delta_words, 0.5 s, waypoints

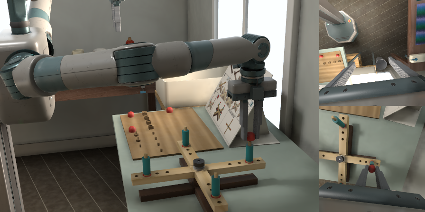R 245 510 1116, 0 100 0, 98 0 19, 26. L -220 328 2029, 0 100 0, -19 0 98, 128. Base. Camera 673, -1 34 94, 100 4 0

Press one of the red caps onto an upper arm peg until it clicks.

R down 19 tipaway 0 close 10 L right 0 tipaway 0 B500500500
